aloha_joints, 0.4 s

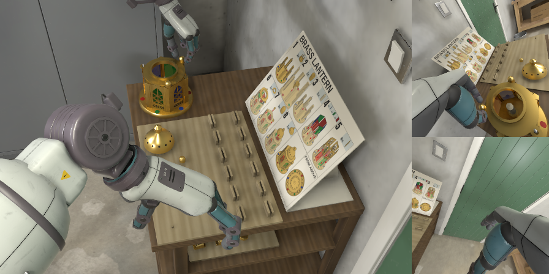R joints 79 97 -54 132 67 -81 64, 492 -488 428, 0 -1 -100, 90 -44 0, 119, tips 21 -14 152, 30 130 154, 6 130 155. L joints 100 56 -110 96 98 -33 -18, 707 254 143, -2 1 -100, -64 77 2, 10, tips 21 -36 153, 24 -80 155, 9 -54 90. Torso joints 543. Base. Camera 382 -878 1109, 22 62 -75, 95 -32 2
[1.754, 0.985, -1.924, 1.670, 1.713, -0.579, -0.315, 0.09, 0.021, -0.036, 0.153, 0.024, -0.080, 0.155, 0.009, -0.054, 0.090, 1.379, 1.687, -0.938, 2.309, 1.176, -1.414, 1.112, 1.00, 0.021, -0.014, 0.152, 0.030, 0.130, 0.154, 0.006, 0.130, 0.155, 0.543, 0.000, 0.000, 0.000]

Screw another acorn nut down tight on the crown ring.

[1.700, 1.017, -1.854, 1.783, 1.170, -0.627, 0.434, 0.09, 0.021, -0.037, 0.153, 0.023, -0.080, 0.155, 0.009, -0.054, 0.092, 1.380, 1.687, -0.937, 2.309, 1.176, -1.415, 1.112, 1.00, 0.021, -0.014, 0.152, 0.030, 0.130, 0.154, 0.006, 0.130, 0.155, 0.543, 0.000, 0.000, 0.000]
